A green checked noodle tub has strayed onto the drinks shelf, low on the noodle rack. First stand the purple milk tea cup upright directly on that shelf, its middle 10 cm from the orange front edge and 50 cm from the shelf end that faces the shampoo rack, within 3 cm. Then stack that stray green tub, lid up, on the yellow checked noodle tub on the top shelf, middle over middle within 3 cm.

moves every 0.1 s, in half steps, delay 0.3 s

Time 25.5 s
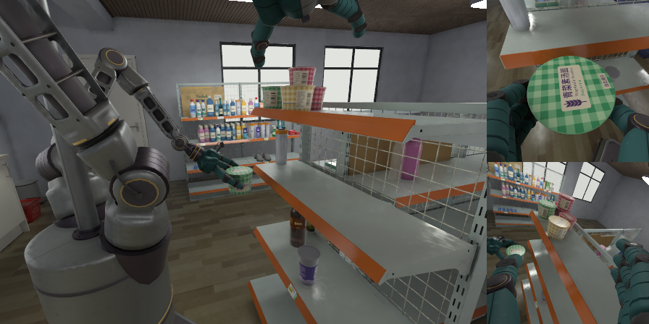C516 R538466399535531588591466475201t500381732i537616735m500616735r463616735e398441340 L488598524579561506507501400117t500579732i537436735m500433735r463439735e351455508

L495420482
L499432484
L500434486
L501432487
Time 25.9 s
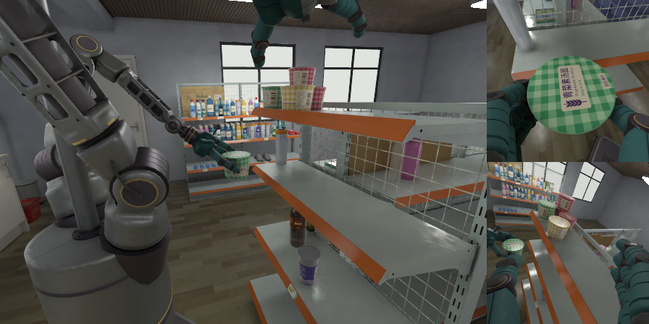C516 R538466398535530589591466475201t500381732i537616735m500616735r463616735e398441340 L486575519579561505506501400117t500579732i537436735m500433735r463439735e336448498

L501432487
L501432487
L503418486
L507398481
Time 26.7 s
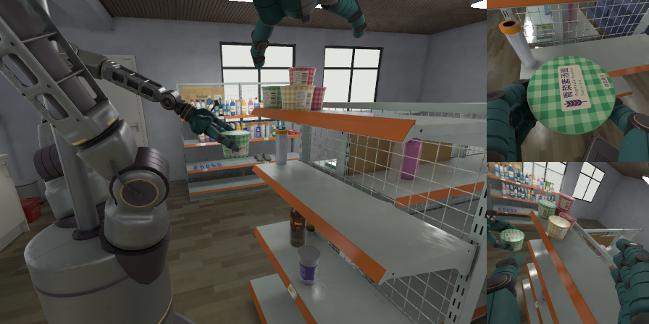C516 R538466399535531589591467476201t500381732i537616735m500616735r463616735e398441339 L487547513579561505506501400117t500579732i537436735m500433735r463439735e314455501

L524380478e506498498
L526378478
L531380478501500497500
L534380478
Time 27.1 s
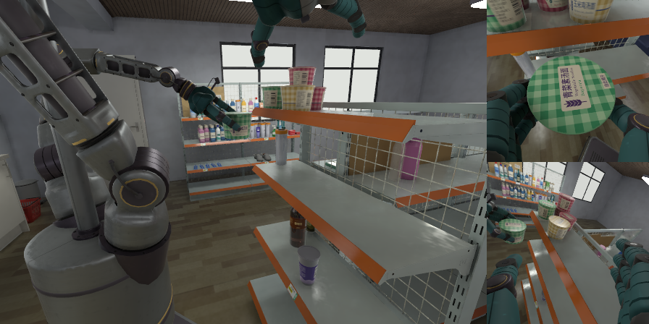C516 R538466399535530589591466475201t500381732i537616735m500616735r463616735e398441340 L491521508579562505506500400117t500579732i537436735m500433735r463439735e313455500

L538382478e540480491
L544384479500498496500e548478490
L551386479e561492510
L556392480e573500522
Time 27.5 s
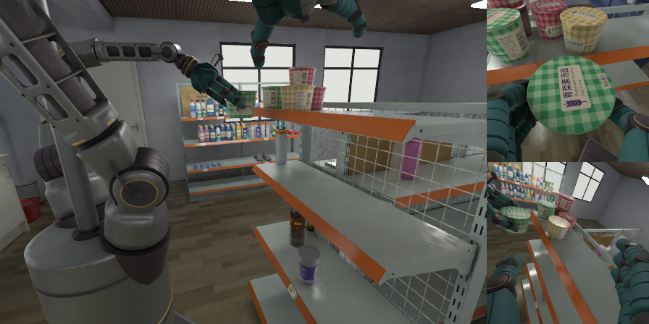C516 R538466399536530588591466475201t500381732i537616735m500616735r463616735e398441340 L497501505578562505506500400117t500579732i537436735m500433735r463439735e319453500

L564404485501498497500e587508532
L571416488e599518538
L578430488501498494500e610530545
L587444491501496494500e613526527
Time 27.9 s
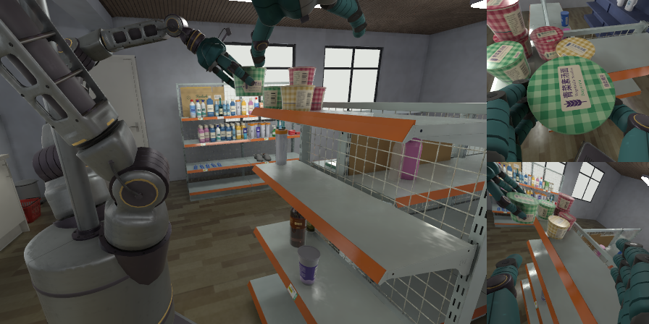C516 R538466399536530588591466475201t500381732i537616735m500616735r463616735e397441340 L510477501578562505507500400117t500579732i537436735m500433735r463439735e335452503

L597456492e611514506
L603470493503496493500e606508491
L601482494
L593494497
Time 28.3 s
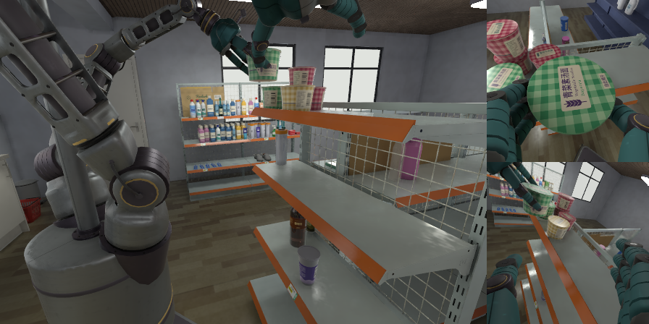C516 R538466399536530588591466475201t500381732i537616735m500616735r463616735e397441340 L525467499577563506508499400117t500579732i537436735m500433735r463439735e360457509

L584498501502496492500
L570506502
L555512500
L536522500
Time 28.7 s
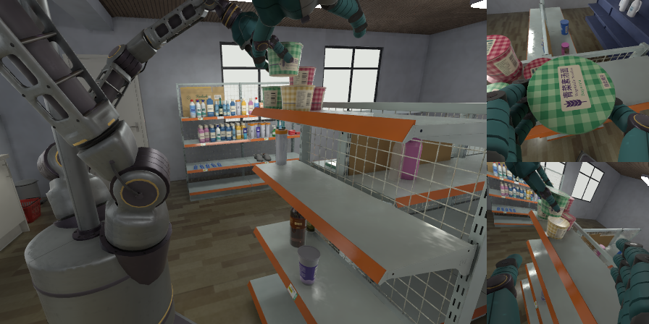C516 R538466399536530588591466475201t500381732i537616735m500616735r463616735e397441340 L548465498577563507509500400117t500579732i537436735m500433735r463439735e382460506

L518528502
L506526501
L497518502
L494506499
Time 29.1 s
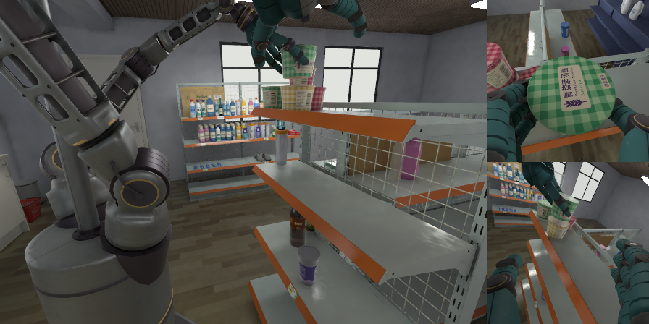C516 R538466398536531588591466475201t500381732i537616735m500616735r463616735e397441340 L557470498578562508510500400117t500579732i537436735m500433735r463439735e389462505

L494500502
L496496500500500500500
hold
L496496498
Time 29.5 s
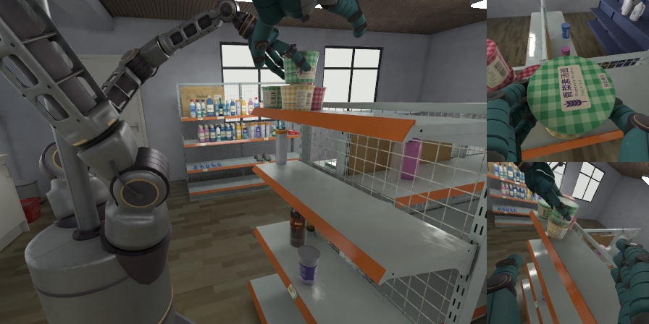C516 R538466399535531588591466475201t500381732i537616735m500616735r463616735e397441340 L557473498579560508510500401117t500579732i537436735m500433735r463439735e387463506

hold
hold
L494496499
hold
L494496499
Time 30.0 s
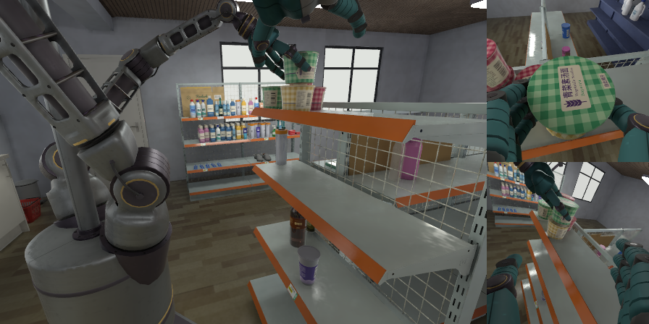C516 R538466399535531588591466475201t500381732i537616735m500616735r463616735e397441340 L557473499579561508510500401117t500579732i537436735m500433735r463439735e387463506

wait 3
L494500499
L494504499
L494508499
L496506498
L497506499
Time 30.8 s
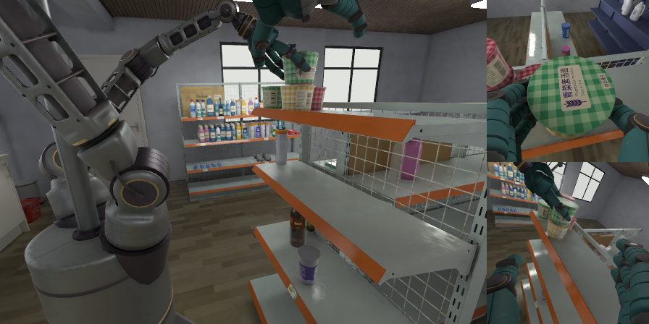C516 R538466399535531588591466475201t500381732i537616735m500616735r463616735e397441340 L557474499579561508510500401117t500579732i537436735m500433735r463439735e386463507

L496506500
L496496498
hold
L497494499
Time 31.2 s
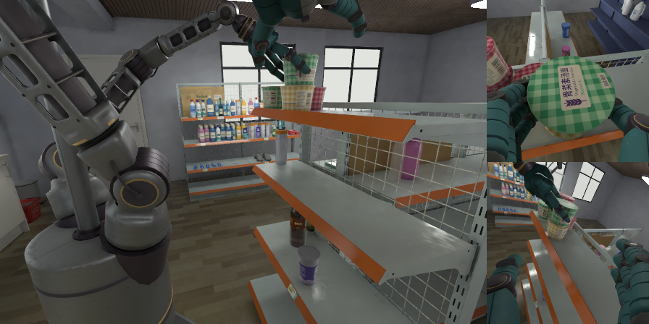C516 R538466398535530588591466475201t500381732i537616735m500616735r463616735e397441340 L557476498579561508510500401117t500579732i537436735m500433735r463439735e386463507

L496496500
hold
hold
Lt500491500r500506499
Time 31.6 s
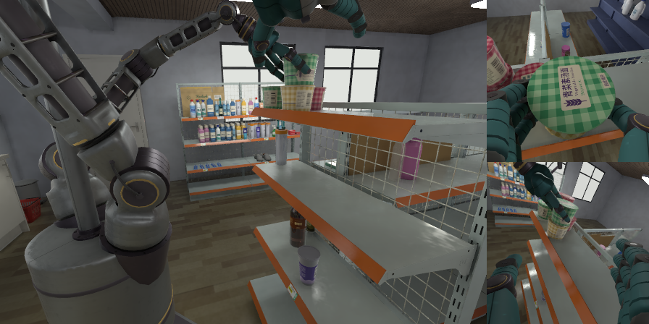C516 R538466399535531588591466475201t500381732i537616735m500616735r463616735e397441340 L557476498579561508510500401117t500579732i537436735m500433735r463439735e386463507

L496498500t500496501i500503500m500503500r500503500
Lt500501500i500499500m500499500r500499500
hold
Lt500501500i500498500m500498500r500498500
L494498499t500501500i500498500m500498500r500497500
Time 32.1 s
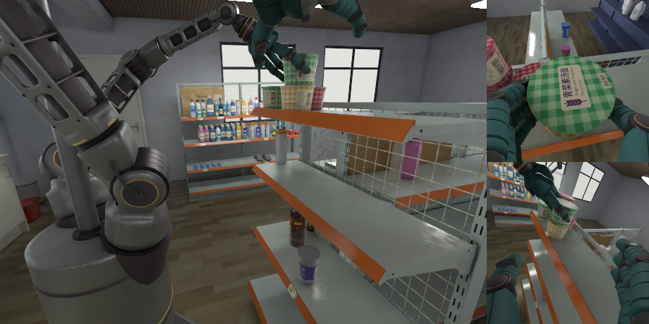C516 R538466399535531588591466475201t500381732i537616735m500616735r463616735e397441340 L557476499579561508510500401119t500580732i537435735m500433735r463438735e386463507

L486496497t500503500i500496500m500496500r500496500
L473494496t500509500i500486500m500488500r500485500
L456492495t500514500i500481500m500483500r500478500
L444490494t500516500i500480500m500482500r500477500
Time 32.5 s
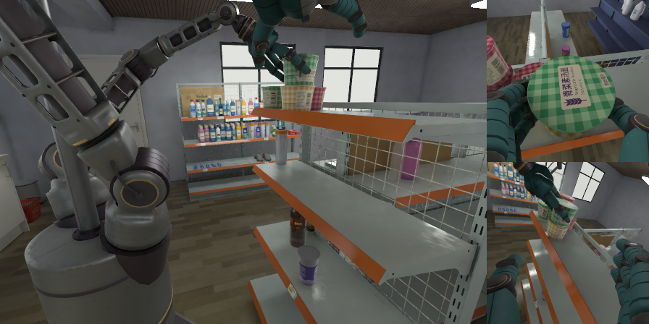C516 R538466399535531588591466475201t500381732i537616735m500616735r463616735e397441340 L557476499579561508510500401124t500582732i537432735m500430735r463435735e385463507

L430484491t500516500i500482499m500482499r500480499
L421480492t500512500i500483499m500483499r500482499
L411468491t500512501i500486500m500486500r500486500
L406458492t500508500m500492500r500492500
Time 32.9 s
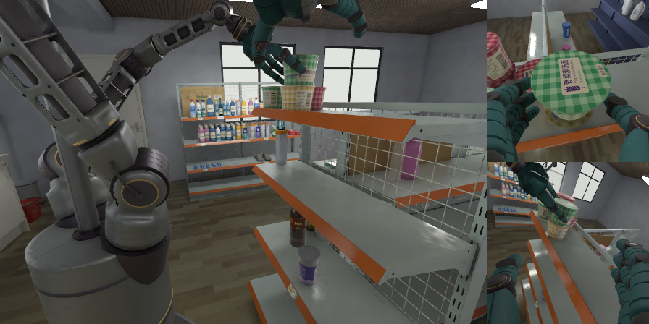C516 R538466399535531589591466475201t500381732i537616735m500616735r463616735e397441340 L549475498580560509511501401157t500597732i537412735m500411735r463412735e374460508

L408454490i500497500
L415456491t500499500
L425460491t500498500
L434464493
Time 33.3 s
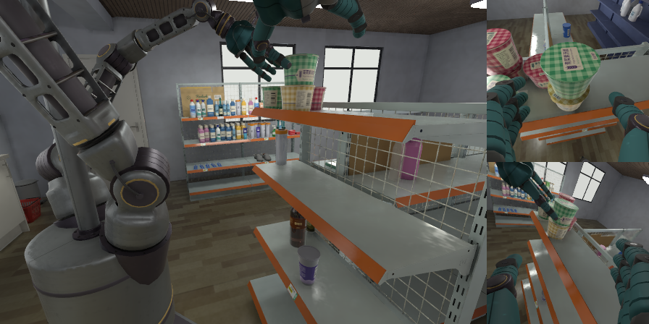C516 R538466399535531589591467476201t500381732i537616735m500616735r463616735e398441339 L529468496580559509511501401187t500610732i537395735m500395735r463395735e357455507

L442468492
L451472494
L459476496
L466482496
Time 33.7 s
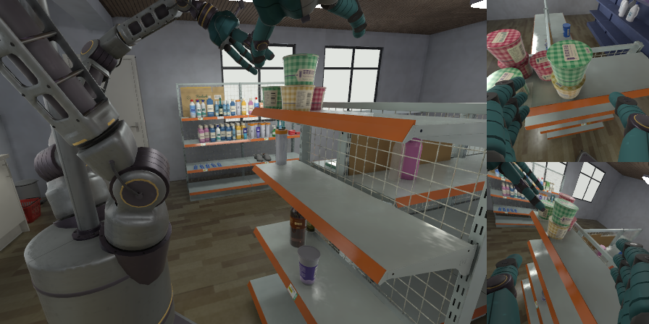C516 R538466399535531589591467476201t500381732i537616735m500616735r463616735e398441340 L516461494580560509511500401185t500608732i537395735m500395735r463395735e346453505

L479488497
hold
hold
L497496499
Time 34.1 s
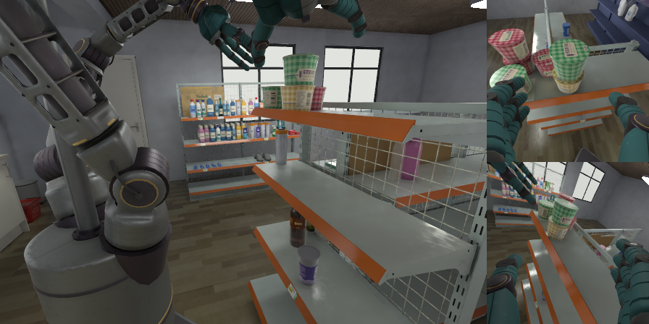C516 R538466399535530589591467475201t500381732i537616735m500616735r463616735e398441340 L510458493580560509511500401185t500608732i537395735m500395735r463395735e341452504

hold
hold
hold
hold
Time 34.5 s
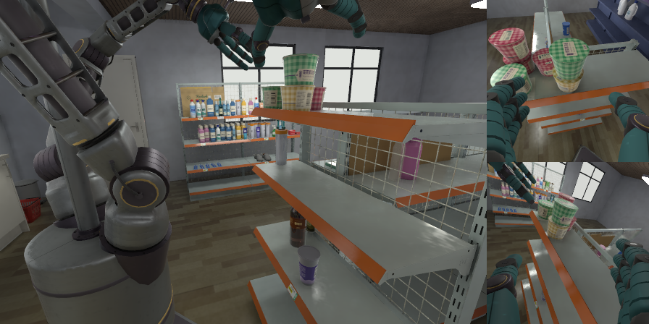C516 R538466399535531588591466475201t500381732i537616735m500616735r463616735e398441340 L510458494579561508510500401185t500608732i537395735m500395735r463395735e342452504

hold
hold
hold
hold
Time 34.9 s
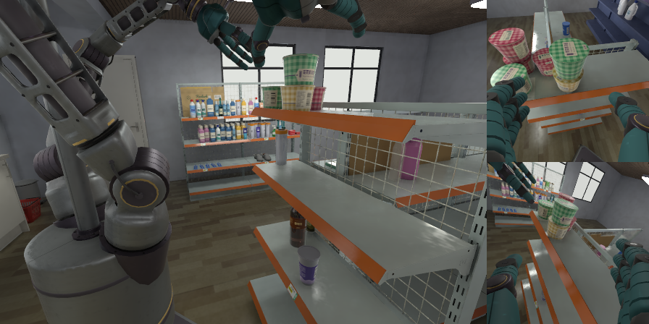C516 R538466399535531588591466475201t500381732i537616735m500616735r463616735e398441340 L510458493579561508510500401185t500608732i537395735m500395735r463395735e342452504

hold
hold
hold
hold
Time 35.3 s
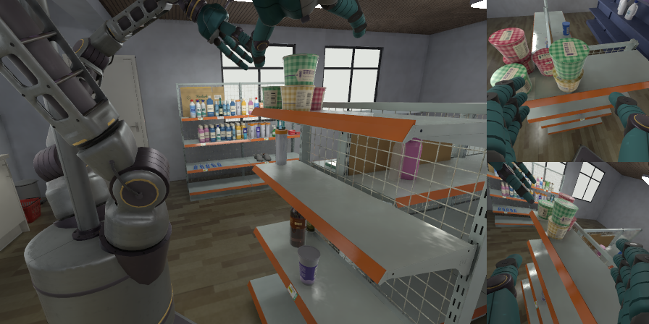C516 R538466399535531588591466475201t500381732i537616735m500616735r463616735e398441340 L510458493579561508510500401185t500608732i537395735m500395735r463395735e342452504

done
